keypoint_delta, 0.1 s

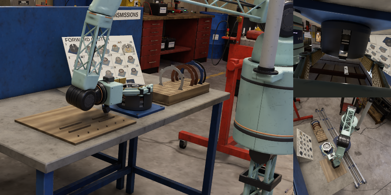R -10 436 1773, 60 0 80, -80 0 60, 139. Camera 535, 2 27 96, 100 -8 0

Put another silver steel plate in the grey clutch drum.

R500500500508500494491500506
